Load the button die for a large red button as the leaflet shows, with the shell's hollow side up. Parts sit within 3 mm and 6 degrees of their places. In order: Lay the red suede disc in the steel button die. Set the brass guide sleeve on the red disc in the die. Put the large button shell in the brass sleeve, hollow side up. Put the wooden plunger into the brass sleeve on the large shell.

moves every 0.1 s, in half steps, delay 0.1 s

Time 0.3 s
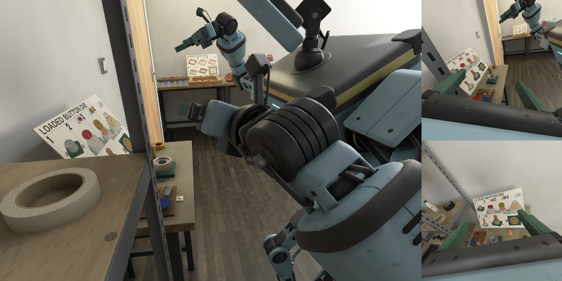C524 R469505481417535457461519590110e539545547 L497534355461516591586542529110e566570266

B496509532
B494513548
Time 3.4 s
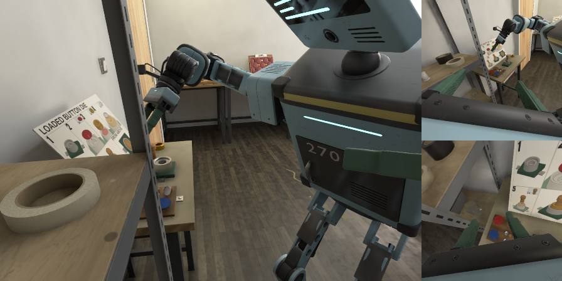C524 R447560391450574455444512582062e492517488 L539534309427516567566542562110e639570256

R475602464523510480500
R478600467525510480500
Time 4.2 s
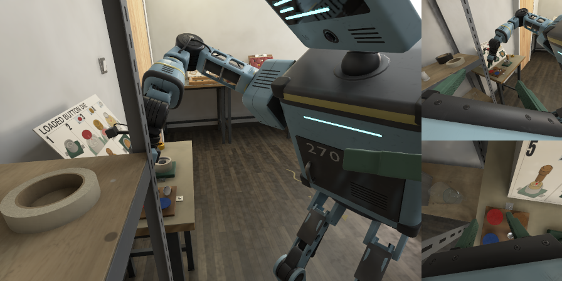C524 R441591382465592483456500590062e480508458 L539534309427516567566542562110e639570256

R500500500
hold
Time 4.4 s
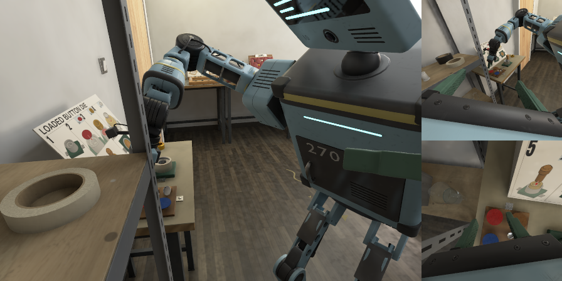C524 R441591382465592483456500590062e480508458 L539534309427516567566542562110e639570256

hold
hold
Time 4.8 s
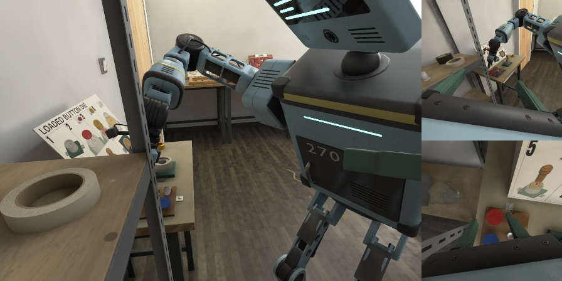C524 R441594382465592482456500590062e479508458 L539534309427516567566542562110e639570256

R496558500
R496560500
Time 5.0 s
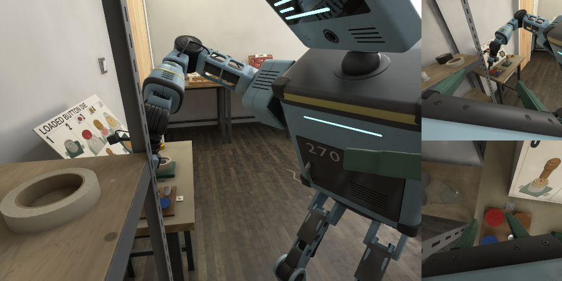C524 R440599382465592482456500590062e478510456 L539534309427516567566542562110e639570256

R496552500
R496538498
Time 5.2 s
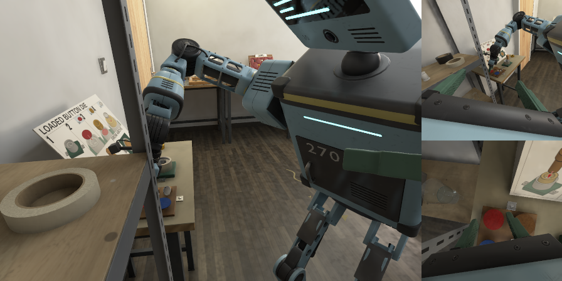C524 R440605382465592483456500590062e476513454 L539534309427516567566542562110e639570256

R498520498
hold
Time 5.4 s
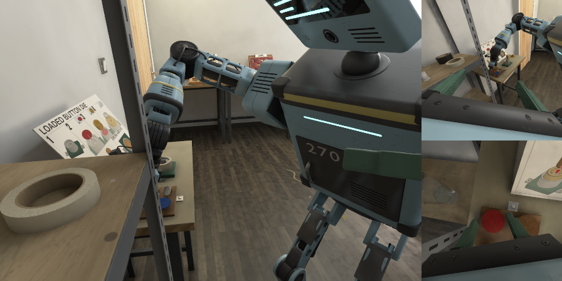C524 R440607382465592483456500590062e476514453 L539534309427516567566542562110e639570256

hold
hold
hold
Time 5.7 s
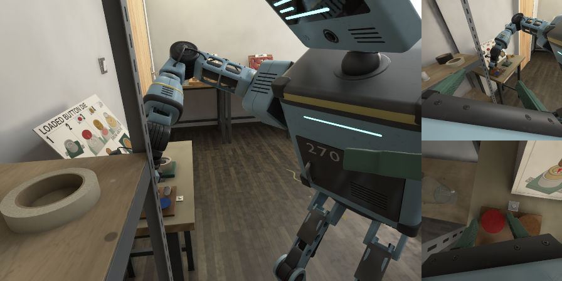C524 R440607382465592482456500590062e476514453 L539534309427516567566542562110e639570256

R500500500500500500483
hold
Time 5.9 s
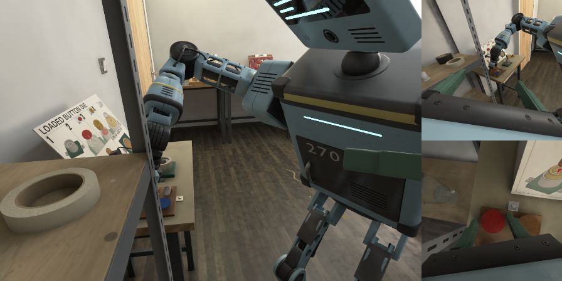C524 R440607382465592482456500590054e476514453 L539534309427516567566542562110e639570256

hold
hold
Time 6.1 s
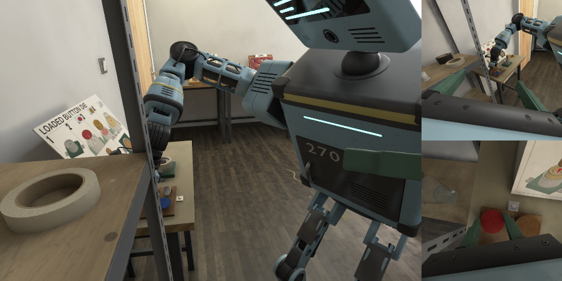C524 R440607382465592482456500590049e476514453 L539534309427516567566542562110e639570256

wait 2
R500478502e505494510
R501458508500502500500e510488523
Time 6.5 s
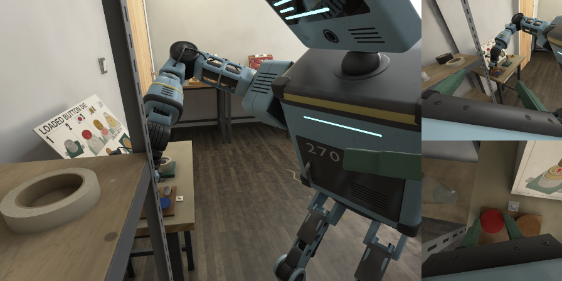C524 R440606382465592483456500590049e476513454 L539534309427516567566541562110e639570256

R509456535500506500500
R517466567502510500500
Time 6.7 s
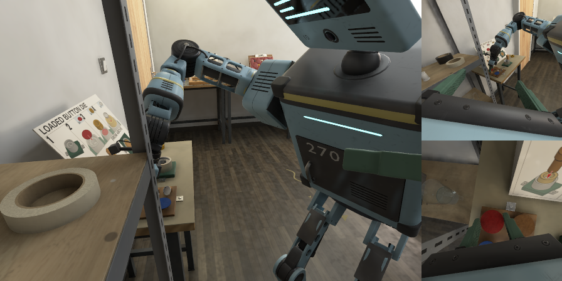C524 R440601385464592483458500591049e478512459 L539534309427516567566542562110e639570256

R522476589502512500500
R525480596500514500500
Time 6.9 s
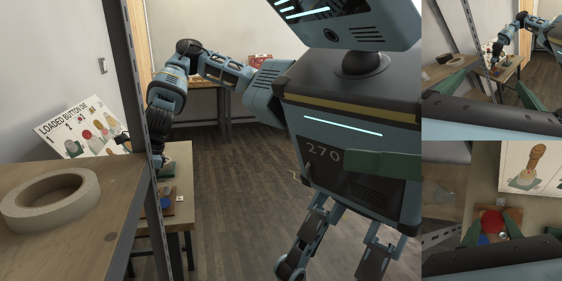C524 R443598394464592485461500592049e481512468 L539534309427516567566542562110e639570256

R525486598500516500500
R525490594502516500500
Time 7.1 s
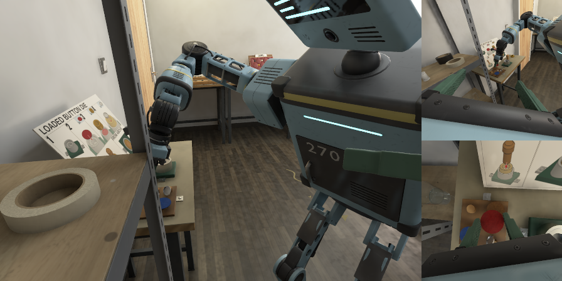C524 R446596404463592486467501594049e486516480 L539534309427516567566542562110e639570256

R521494575502512500500e540564585
R514496555502508500500
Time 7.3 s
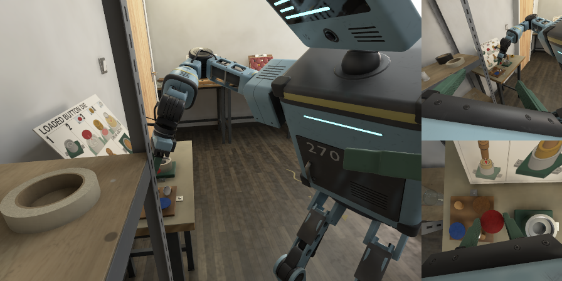C524 R448595412462592488471500596049e491523490 L539534309427516567566542562110e639570256

R511498547502506498500
R511496545500506500500
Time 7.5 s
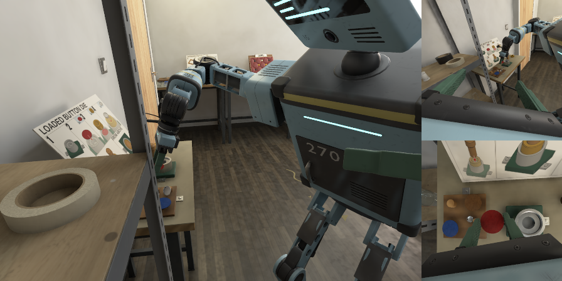C524 R450595417462592489473500596049e494531495 L539534309427516567566542562110e639570256

R513498545500506500500e533658540
R513500547502506500500
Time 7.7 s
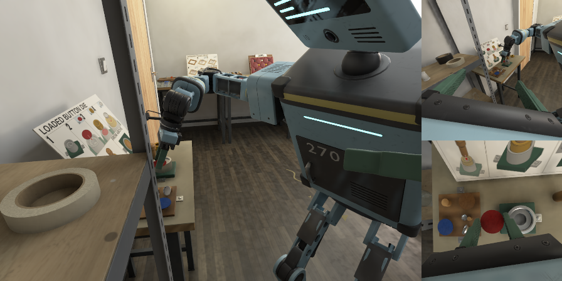C524 R451594421462592489474501597049e498548500 L539534309427516567566542562110e639570256

R514502555502508500500
R514498553502506500500
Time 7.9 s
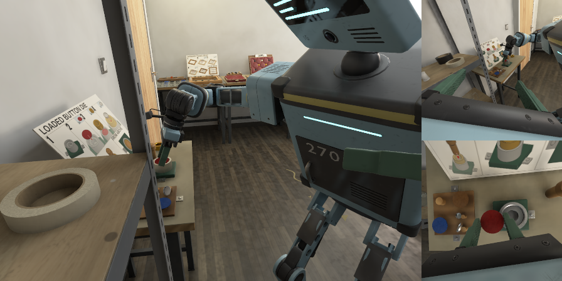C524 R453594427462592490477501597049e502563501 L539534309427516567566542562110e639570256

R513498549502506500500
R511498539
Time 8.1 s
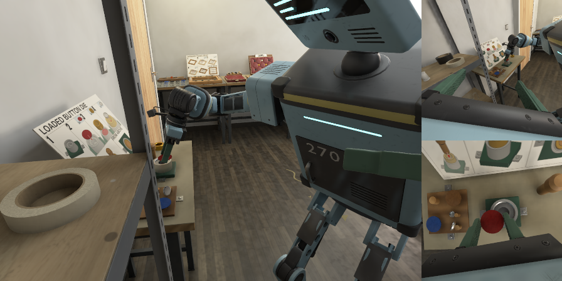C524 R454594432462592491479500598049e507570502 L539534309427516567566542562110e639570256

R506500522
R501502508500502500500
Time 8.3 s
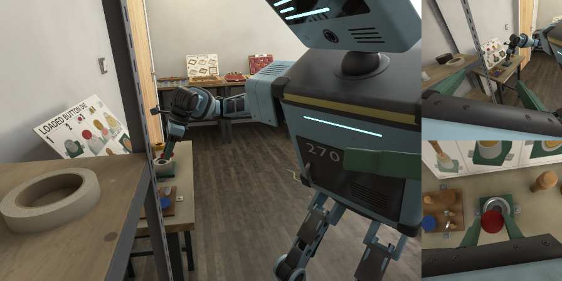C524 R455594435462592492479500598049e509573502 L539534309427516567566542562110e639570256

hold
hold
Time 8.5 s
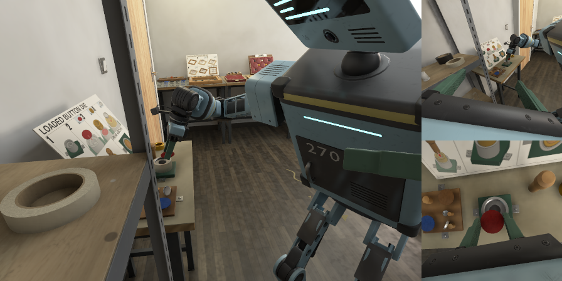C524 R455594435461592492480500598049e509573502 L539534309427516567566542562110e639570256

hold
R486506503
R474514504
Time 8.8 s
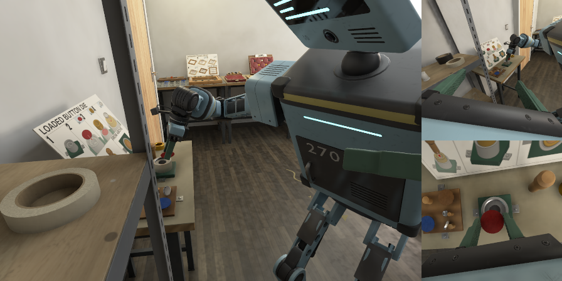C524 R455594435461592492480500598049e509573502 L539534309427516567566542562110e639570256

R470516504
R474514504
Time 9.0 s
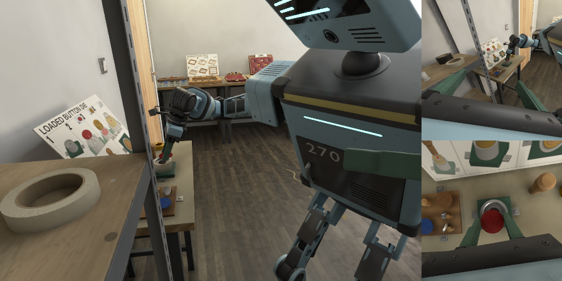C524 R452596435462592492480500598049e509572502 L539534309427516567566542562110e639570256

R484514503
R496514500
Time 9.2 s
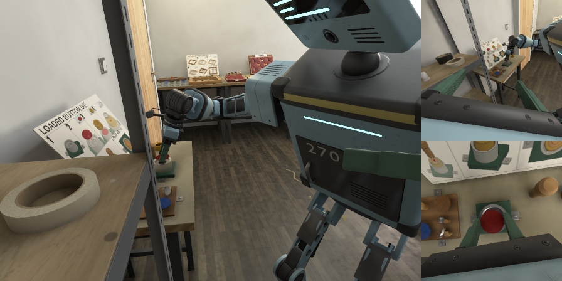C524 R449597436462592492480500598049e508572502 L539534309427516567566542562110e639570256

hold
R500502500
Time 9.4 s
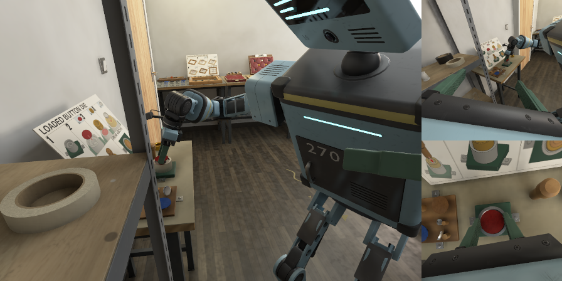C524 R449599436461592492480500598049e509573502 L539534309427516567566542562110e639570256

hold
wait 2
R500502500500500500513
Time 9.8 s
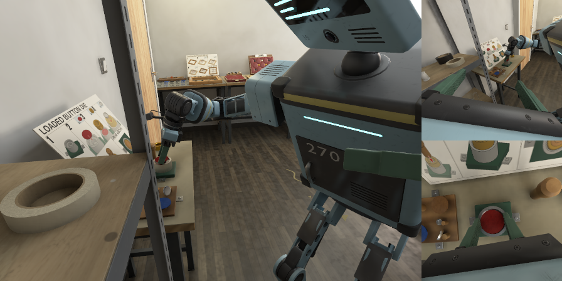C524 R449599436461592492480500598049e509573502 L539534309427516567566542562110e639570256

hold
R498502506
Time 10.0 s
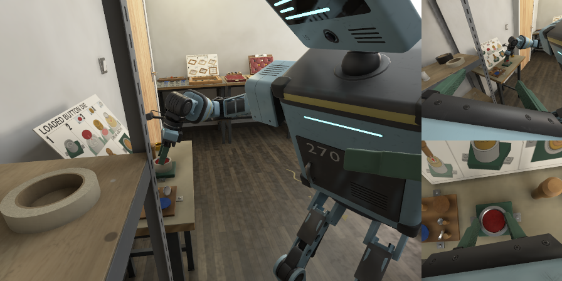C524 R449599434461592491479501598060e509573502 L539534308427516567566541562110e639570256

hold
hold
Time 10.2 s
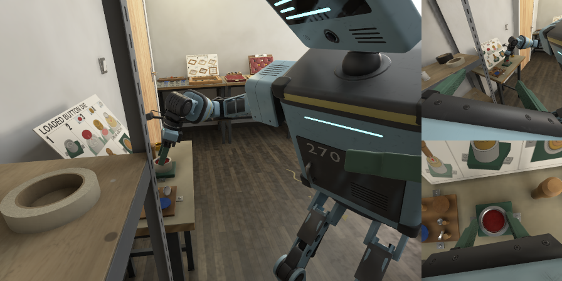C524 R449599436461592492480501598062e509573502 L539534309427516567566542562110e639570256

hold
hold
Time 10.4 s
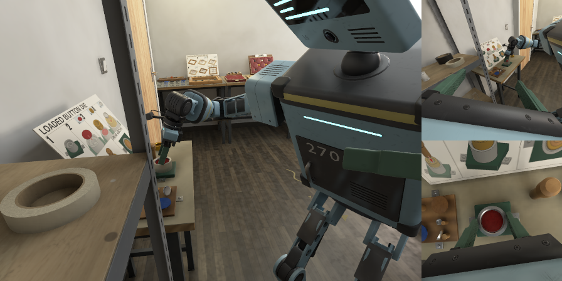C524 R449599436461592492480500598062e509573502 L539534309427516567566542562110e639570256

hold
hold
R502480502
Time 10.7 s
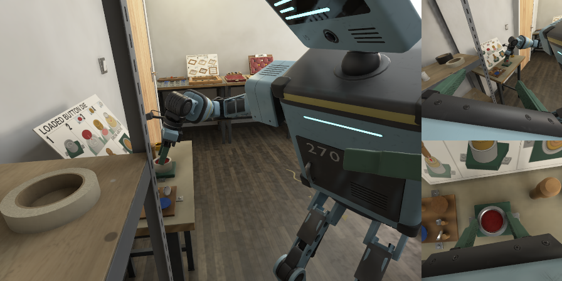C524 R449599436461592492480500598062e509573502 L539534309427516567566542562110e639570256

R505462510500502500500
R505468542500508500500
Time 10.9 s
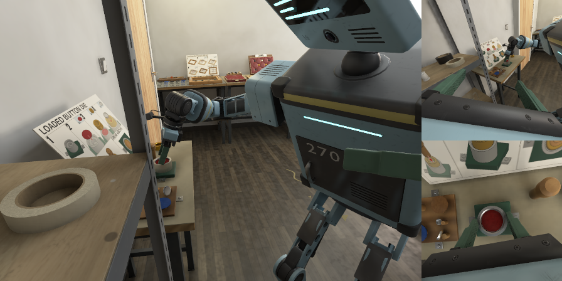C524 R449596436461592492480500598062e508572502 L539534309427516567566542562110e639570256

R503486576500516498500e543532513
R501500596500520498500e556526520
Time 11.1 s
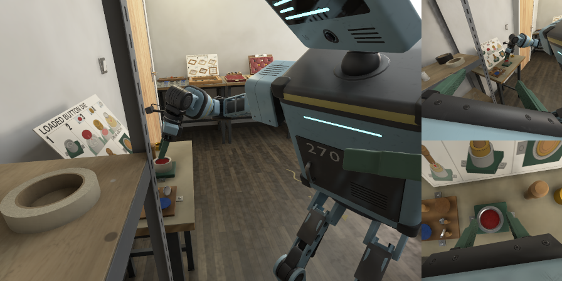C524 R450593442461592494484500599062e513576503 L539534309427516567566541562110e639570256

R497504600500522500500e560510528
R493508603500522500500e556508522
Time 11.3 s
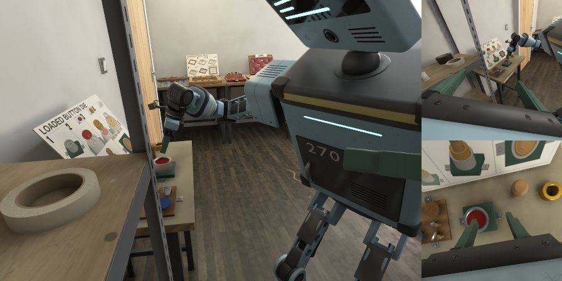C524 R450593453461592496492501600062e519577506 L539534309427516567566542562110e639570256

R489508601502522500500e550498523
R481512600502524500500e539498517
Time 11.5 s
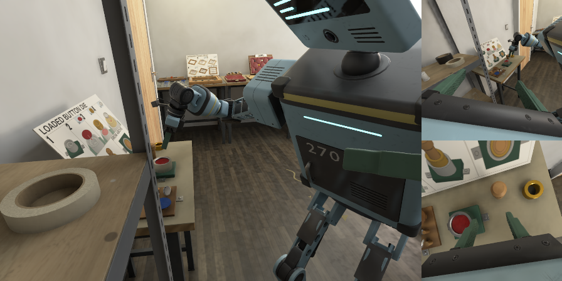C524 R449594464461592499500501600062e525577508 L539534309427516567566542562110e639570256

R473514596500524500500
R466516589500522502500
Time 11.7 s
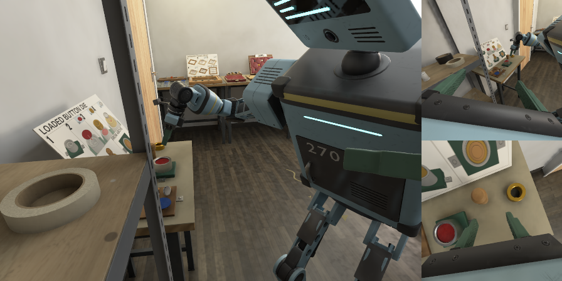C524 R447595474462592503509500600062e528578509 L539534309427516567566542562110e639570256

R463516579502520502500
R468514560502516500500
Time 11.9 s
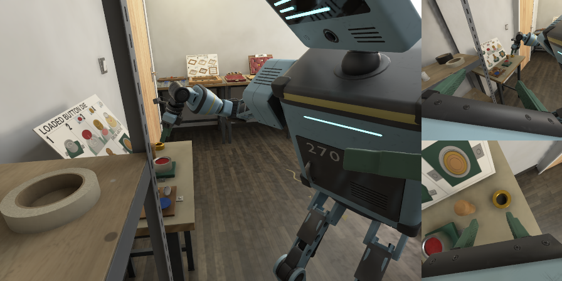C524 R443597483461592506516500599062e528578509 L539534309427516567566542562110e639570256

R475510542500510500500
R485506521500506500500
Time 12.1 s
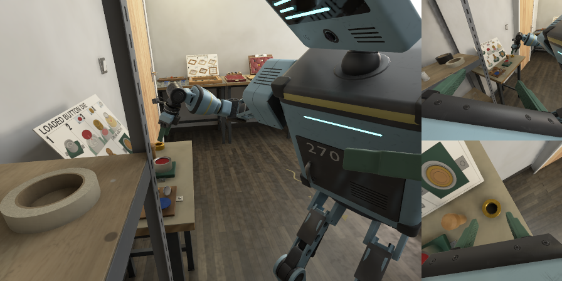C524 R440599489462592508522500598062e527577509 L539534309427516567566542562110e639570256

hold
hold
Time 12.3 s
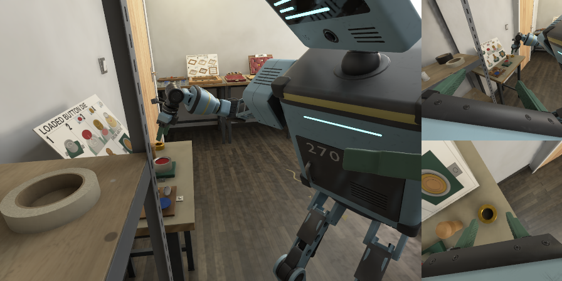C524 R439599491462592509523500597062e527577509 L539534309427516567566542562110e639570256

hold
hold
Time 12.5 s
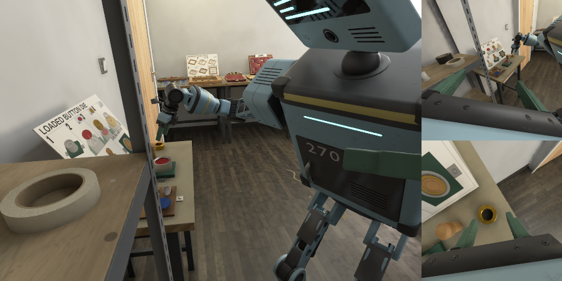C524 R439599491462592509524500597062e527577509 L539534309427516567566542562110e639570256

R493514490
R485528483
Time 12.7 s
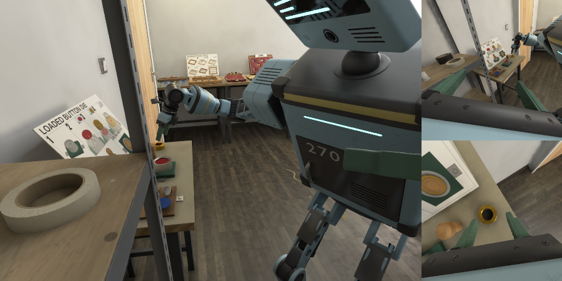C524 R438599491462592509524500597062e527577509 L539534309427516567566542562110e639570256

R485532485
R487532491
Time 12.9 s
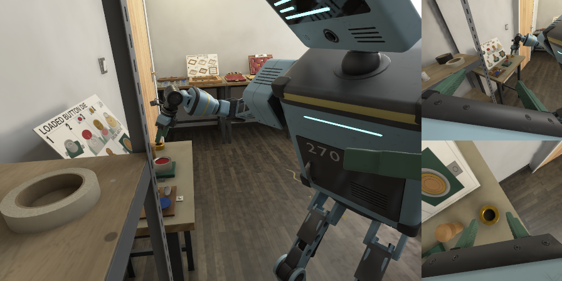C524 R437603489462592509523500597062e526577509 L539534309427516567566542562110e639570256

R492532497
R494528500
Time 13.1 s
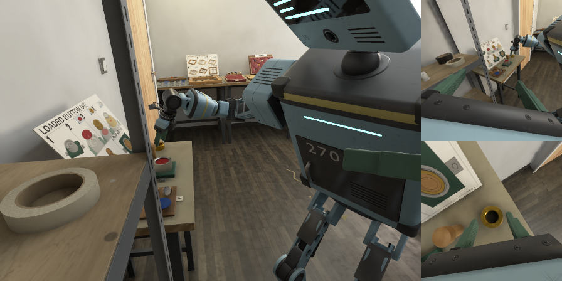C524 R435606488462592509523500597062e526577508 L539534309427516567566542562110e639570256

R496518500
hold
